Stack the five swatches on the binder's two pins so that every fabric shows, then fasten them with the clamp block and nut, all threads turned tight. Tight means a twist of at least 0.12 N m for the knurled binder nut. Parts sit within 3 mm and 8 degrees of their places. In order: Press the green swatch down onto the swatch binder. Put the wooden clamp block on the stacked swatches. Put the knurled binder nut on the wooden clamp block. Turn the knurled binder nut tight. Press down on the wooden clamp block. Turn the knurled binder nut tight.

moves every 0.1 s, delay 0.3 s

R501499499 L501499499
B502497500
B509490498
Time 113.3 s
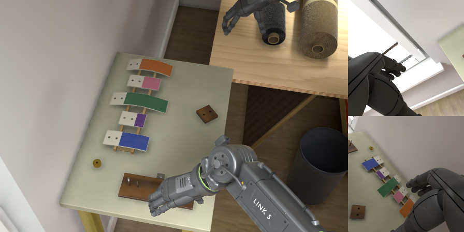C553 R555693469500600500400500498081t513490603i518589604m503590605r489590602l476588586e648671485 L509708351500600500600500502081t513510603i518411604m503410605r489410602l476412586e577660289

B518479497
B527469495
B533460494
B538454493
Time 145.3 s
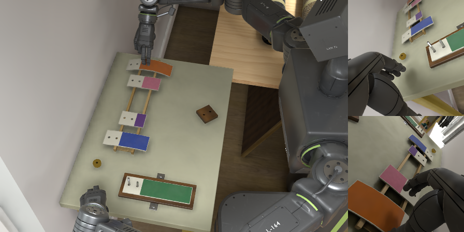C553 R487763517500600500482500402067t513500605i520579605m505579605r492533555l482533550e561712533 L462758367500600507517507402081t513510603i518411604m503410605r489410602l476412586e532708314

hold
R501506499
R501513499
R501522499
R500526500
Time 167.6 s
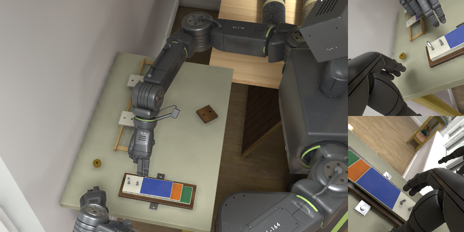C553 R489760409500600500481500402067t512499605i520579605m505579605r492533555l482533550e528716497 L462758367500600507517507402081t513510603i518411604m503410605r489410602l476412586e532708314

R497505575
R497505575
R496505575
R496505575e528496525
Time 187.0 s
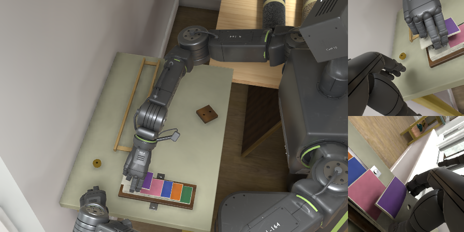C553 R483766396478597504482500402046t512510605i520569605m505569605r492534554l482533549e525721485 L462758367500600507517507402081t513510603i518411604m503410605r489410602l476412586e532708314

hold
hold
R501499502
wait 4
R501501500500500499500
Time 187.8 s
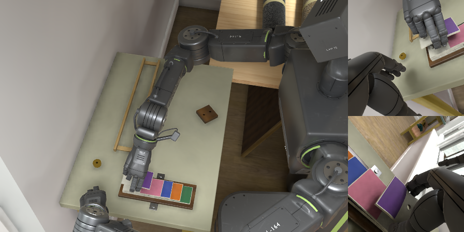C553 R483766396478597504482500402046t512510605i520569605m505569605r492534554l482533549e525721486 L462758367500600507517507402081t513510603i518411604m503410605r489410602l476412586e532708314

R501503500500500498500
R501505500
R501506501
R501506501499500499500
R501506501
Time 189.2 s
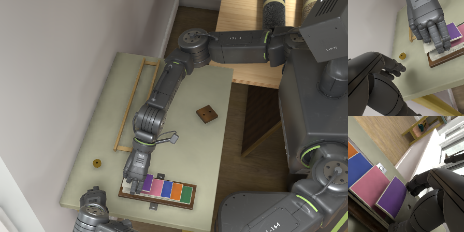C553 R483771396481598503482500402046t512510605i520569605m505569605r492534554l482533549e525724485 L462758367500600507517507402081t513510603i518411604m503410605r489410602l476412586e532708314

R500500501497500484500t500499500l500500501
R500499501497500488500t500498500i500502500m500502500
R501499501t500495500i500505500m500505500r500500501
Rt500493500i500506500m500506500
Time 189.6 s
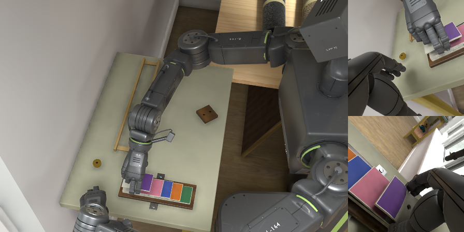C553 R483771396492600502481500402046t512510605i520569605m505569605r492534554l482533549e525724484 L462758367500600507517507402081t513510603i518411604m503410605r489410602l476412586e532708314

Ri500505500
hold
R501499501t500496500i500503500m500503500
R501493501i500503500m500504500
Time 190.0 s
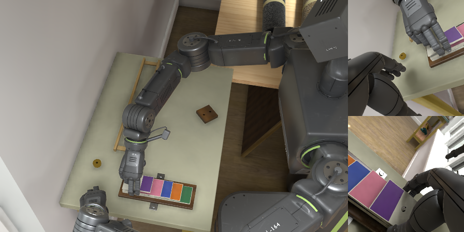C553 R483771396500600500481500402057t512505605i520574605m505574605r492534555l482533549e525725482 L462758367500600507517507402081t513510603i518411604m503410605r489410602l476412586e532708314

R502486502m500503500
R506473508500498500500
R513466516500496500500i500501500e500482517
R524471530500491500500
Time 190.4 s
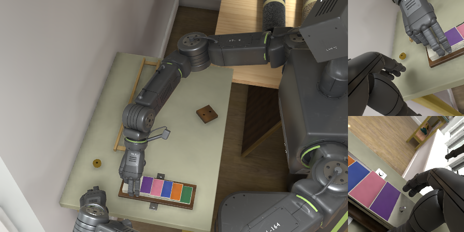C553 R483770396500600500481500402065t512500605i520578605m505578605r492534555l482533550e525725482 L462758367500600507517507402081t513510603i518411604m503410605r489410602l476412586e532708314

R535483543500486500500
R542495552500483500500
R545502556500482499500
R546505557500482499500
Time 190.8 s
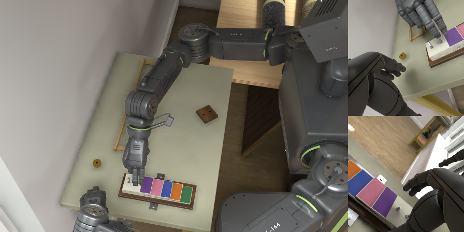C553 R487761402500600500486500401066t512500605i520579605m505579605r492534555l482533550e525721488 L462758367500600507517507402081t513510603i518411604m503410605r489410602l476412586e532708314

R547506557501481499500
R547505557501481499500
R547506557501481499500e538497544
R546505557500482499500
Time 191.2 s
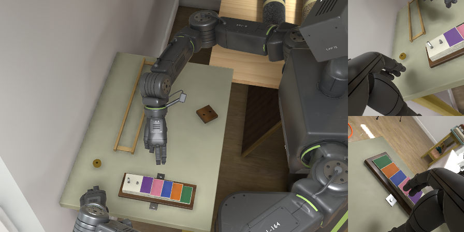C553 R501761419499600499506499400066t512500605i520579605m505579605r492534555l482533550e533722504 L462758367500600507517507402081t513510603i518411604m503410605r489410602l476412586e532708314

R546506557500482499500
R546506557500482499500
R546506556501482499500
R544505553501482499500
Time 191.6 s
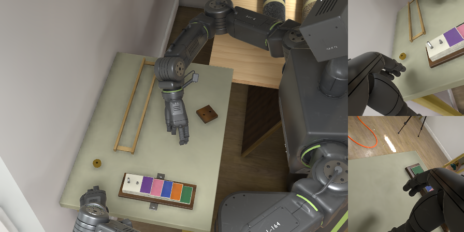C553 R513763435499600500523500403066t512500605i520579605m505579605r492534555l482533550e546721520 L462758367500600507517507402081t513510603i518411604m503410605r489410602l476412586e532708314

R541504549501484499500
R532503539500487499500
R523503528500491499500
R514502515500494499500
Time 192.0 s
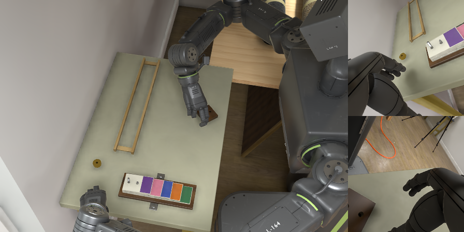C553 R529765455499600500544500410066t512500605i520579605m505579605r492534555l482533550e561719531 L462758367500600507517507402081t513510603i518411604m503410605r489410602l476412586e532708314

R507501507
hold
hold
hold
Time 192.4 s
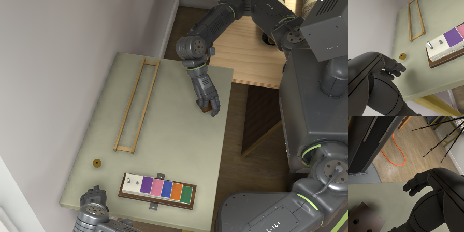C553 R536766464500600499553500415066t512500605i520579605m505579605r492534555l482533550e571716536 L462758367500600507517507402081t513510603i518411604m503410605r489410602l476412586e532708314

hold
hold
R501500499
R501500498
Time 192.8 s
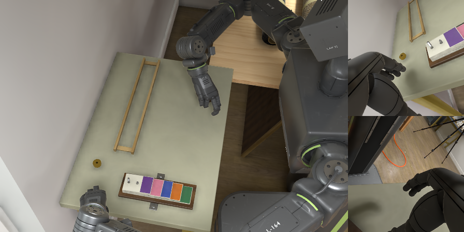C553 R536766464500600500553500415066t512500605i520579605m505579605r492534555l482533550e571716537 L462758367500600507517507402081t513510603i518411604m503410605r489410602l476412586e532708314

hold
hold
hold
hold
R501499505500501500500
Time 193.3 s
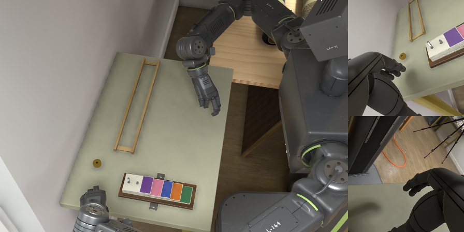C553 R536766464500600500553500415066t512500605i520579605m505579605r492534555l482533550e571716536 L462758367500600507517507402081t513510603i518411604m503410605r489410602l476412586e532708314

R501499512500503500500
R501499526500505500500
R502500538500507500500
R502500546500508500500
R502500548501509500500
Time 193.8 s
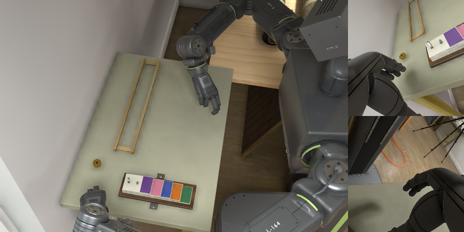C553 R536766466500600500552500415066t512500605i520579605m505579605r492534555l482533550e572715537 L462758367500600507517507402081t513510603i518411604m503410605r489410602l476412586e532708314

R502499540501508500500
R502499529501506500500
R501499516
hold
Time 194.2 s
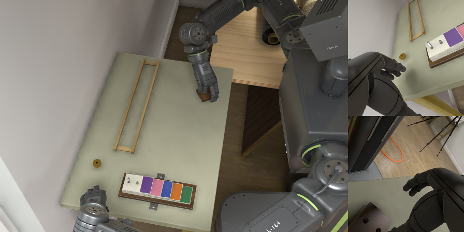C553 R536766480500600500544500410066t512500605i520579605m505579605r492534555l482533550e582711540 L462758367500600507517507402081t513510603i518411604m503410605r489410602l476412586e532708314

hold
R501500500
hold
hold
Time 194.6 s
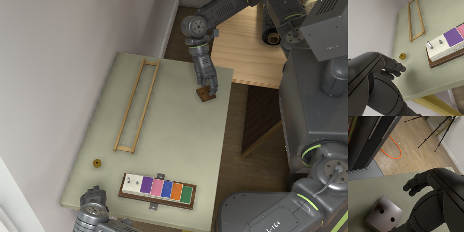C553 R536766486500600500540500409066t512500605i520579605m505579605r492534555l482533550e587708541 L462758367500600507517507402081t513510603i518411604m503410605r489410602l476412586e532708314

R501504500t501499500
R501509500t501505500i500497500m500496500
R501517500t500500499i500498500m500498500
R501522500t500504500i500498500m500497500
R501522500t500513500i499493500m500493499r500500498l501500499
R501519500t500499500i500500499m500501500r499500500l500500501
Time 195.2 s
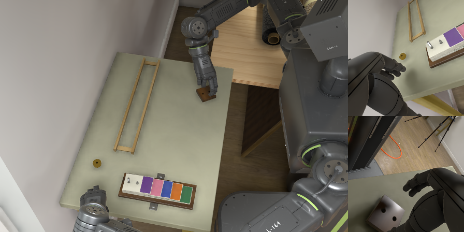C553 R537767486500600500540500408063t513502605i520578605m505577605r492534555l482533550e587708541 L462758367500600507517507402081t513510603i518411604m503410605r489410602l476412586e532708314

R501515500t500497500i500501500
R501512500500499501500r500500501l500500501
hold
hold
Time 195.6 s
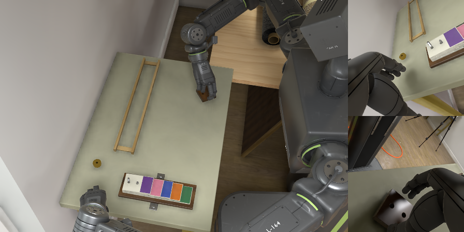C553 R537774486500600500540500408055t513507605i520574605m505574605r492534555l482533550e586710541 L462758367500600507517507402081t513510603i518411604m503410605r489410602l476412586e532708314

R501501499500500500500
R501500499t500501500i500498500m500497500
Rt500503500i500496500m500495500
Ri500496500m500495500
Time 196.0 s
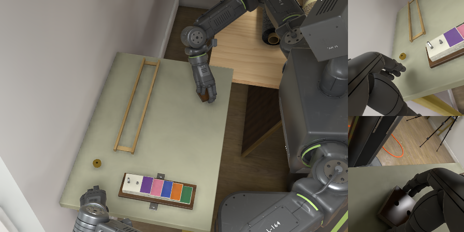C553 R537777486500600500541500409062t513502605i520577605m505577605r492534555l482533550e586711541 L462758367500600507517507402081t513510603i518411604m503410605r489410602l476412586e532708314

Rt500503500i500496500m500495500
Rt500503500i500496500m500495500
Rt500503500i500495500m500495500
Rt500503500i500495500m500495500
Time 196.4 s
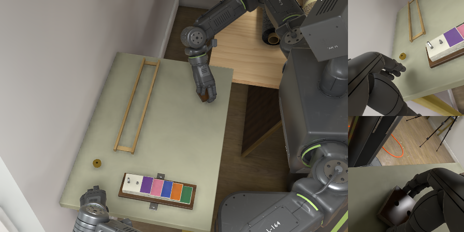C553 R537777486500600500541500409057t513504605i520573605m505573605r492534555l482533550e586711541 L462758367500600507517507402081t513510603i518411604m503410605r489410602l476412586e532708314

Rt500499500i501500500m500499500
Rt500509500i500497500m500496499r500500499l500500499
Rt501519498i499493499m500492498r500500498l500500498
R501498500t501526496i499488498m500489497r500500497l501500498
R500493500l501500498
R500484499t501525496i499486498m499486497r500500498l501501498
R499469498r500500498
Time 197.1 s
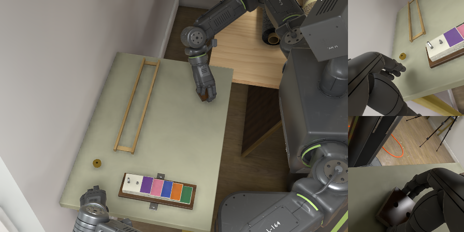C553 R537777486500600500541500409050t513506605i520569605m505568605r492534554l482533549e586711541 L462758367500600507517507402081t513510603i518411604m503410605r489410602l476412586e532708314

R497456493500501500500r500500498l500500498
R489455480500504500500
R479462464500507500500t502526496m500487497r500500498l500500498e472504495
R469476450500510500500
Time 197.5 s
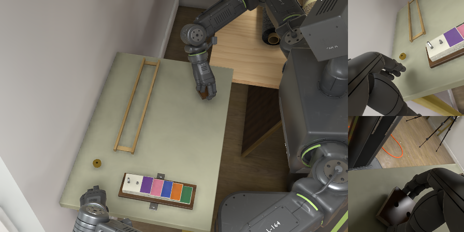C553 R536773486500600500541500409049t513507605i520568605m505568605r492534552l483534547e586710541 L462758367500600507517507402081t513510603i518411604m503410605r489410602l476412586e532708314

R464487443500511500500
R462495439500512500500r500501498l500501498
R462498438499512500500
R462499437499512501500
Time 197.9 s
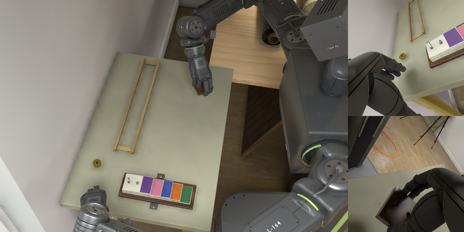C553 R531760477500600500535500406048t513507605i520568605m505568605r492533550l482533545e580710540 L462758367500600507517507402081t513510603i518411604m503410605r489410602l476412586e532708314

R461500437499512501500e444513466
R461500437499512501500t501526496r499501499l500501500e446510462
R461500437500513501500e448508458
R461500437500513501500e451506455
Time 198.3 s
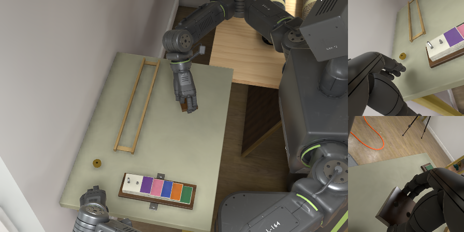C553 R518759458501600501523500403048t513507605i520568605m505568605r492534548l482534543e562716532 L462758367500600507517507402081t513510603i518411604m503410605r489410602l476412586e532708314

R461499437500513501500e454504452
R462500437499512501500e457504448
R461499437499512501500e461502446
R462500438499512501500e465501444
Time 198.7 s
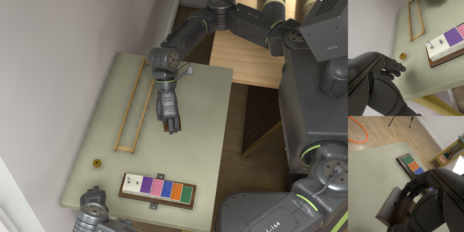C553 R505759438501600501510501400048t513507605i520568605m505568605r491535547l482535543e545719520 L462758367500600507517507402081t513510603i518411604m503410605r489410602l476412586e532708314

R461500438500512502500e469499442
R463502441500512502500e473498441
R467504446500511501500
R475507459499509501500
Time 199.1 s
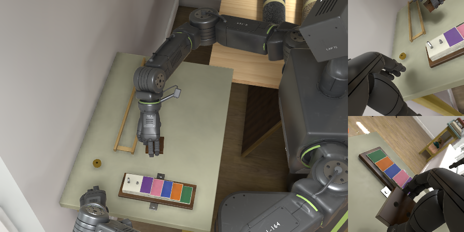C553 R493759418501600500496500400048t513507605i520568605m505568605r491535547l482535543e532720503 L462758367500600507517507402081t513510603i518411604m503410605r489410602l476412586e532708314

R484510474
R492508487
R497505496500502501500
R500502499500501501500
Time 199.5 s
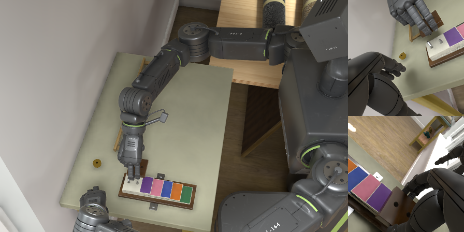C553 R482760400501600501485501401048t513507605i520568605m505568605r491535547l482535543e524719485 L462758367500600507517507402081t513510603i518411604m503410605r489410602l476412586e532708314

hold
hold
R501499501
hold
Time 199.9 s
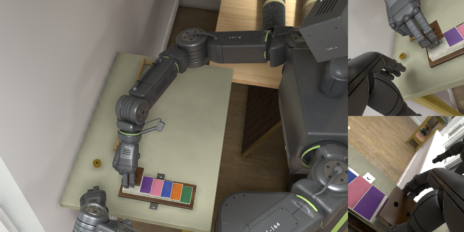C553 R479762397501600500482500402048t513507605i520568605m505568605r491535547l482535543e523720481 L462758367500600507517507402081t513510603i518411604m503410605r489410602l476412586e532708314

hold
R501498502
hold
R501499502
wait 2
R501500500
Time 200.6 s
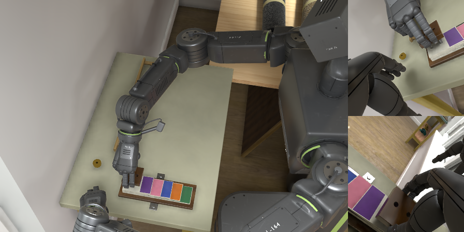C553 R479762397500600500482500402048t513507605i520568605m505568605r491535547l482535543e523720481 L462758367500600507517507402081t513510603i518411604m503410605r489410602l476412586e532708314

R501501499500499500500
R501503499
R501504499
R501505500
R501506501
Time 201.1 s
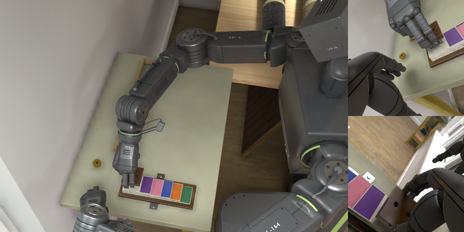C553 R479762396500600500482500402048t513507605i520568605m505568605r491535547l482535543e523720481 L462758367500600507517507402081t513510603i518411604m503410605r489410602l476412586e532708314

R501507501
R501507501
R501508501
R501507501
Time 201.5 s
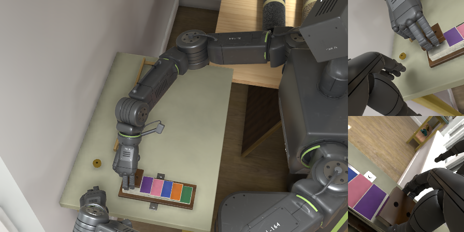C553 R479764396500600500483500402048t512507605i520568605m505568605r491535547l482535543e523721481 L462758367500600507517507402081t513510603i518411604m503410605r489410602l476412586e532708314

R501507501
R501507501
R501507501
R501507501
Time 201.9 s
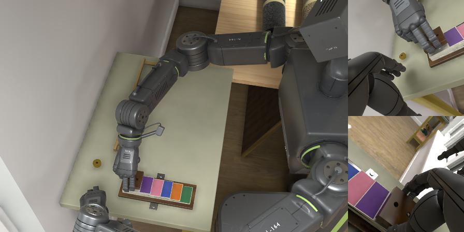C553 R479767396500600500483500402048t512507605i520568605m505568605r491535547l482535543e524722480 L462758367500600507517507402081t513510603i518411604m503410605r489410602l476412586e532708314

R501506501
R501497501
hold
hold
